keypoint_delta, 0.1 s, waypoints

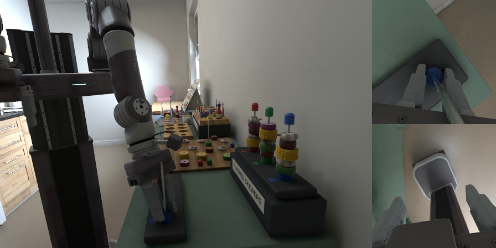R -423 86 451, 0 100 0, -94 0 -34, 94. L -58 274 374, 28 92 -27, -68 -1 -73, 27. Base. Camera 317, -1 23 97, 100 4 0

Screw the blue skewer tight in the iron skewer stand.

R499500499501500501501501500 L500501499491500490507500507 B500500500
